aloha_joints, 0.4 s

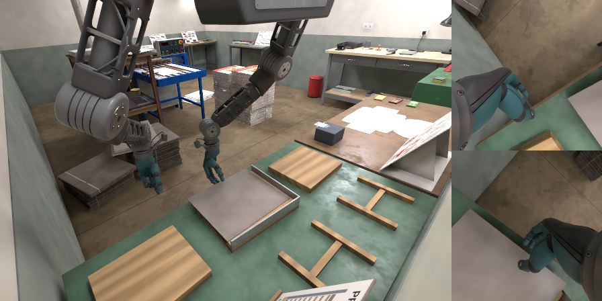R joints 20 5 -88 59 30 -59 67, 185 36 864, -68 -4 -74, 73 5 -68, 37, tips 15 21 124, 23 73 125, 6 75 125, -10 40 65. L joints -2 34 -40 83 29 -68 30, 249 270 906, -69 5 -72, -72 -2 69, 20, tips 15 -22 124, 15 -71 126, 6 -44 74, -10 -40 66. Torso joints 723. Base. Camera -438 484 1465, 67 -53 -51, -64 -77 -4
[-0.042, 0.593, -0.693, 1.444, 0.499, -1.189, 0.520, 0.21, 0.015, -0.022, 0.124, 0.015, -0.071, 0.126, 0.006, -0.044, 0.074, -0.010, -0.040, 0.066, 0.350, 0.082, -1.537, 1.032, 0.532, -1.034, 1.177, 0.39, 0.015, 0.021, 0.124, 0.023, 0.073, 0.125, 0.006, 0.075, 0.125, -0.010, 0.040, 0.065, 0.723, 0.000, 0.000, 0.000]

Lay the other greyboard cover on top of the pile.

[-0.042, 0.593, -0.693, 1.444, 0.499, -1.190, 0.520, 0.21, 0.015, -0.022, 0.124, 0.015, -0.071, 0.126, 0.006, -0.044, 0.074, -0.010, -0.040, 0.065, 0.354, 0.089, -1.536, 1.047, 0.511, -1.034, 1.195, 0.36, 0.015, 0.022, 0.124, 0.023, 0.072, 0.125, 0.006, 0.072, 0.126, -0.010, 0.040, 0.066, 0.723, 0.000, 0.000, 0.000]
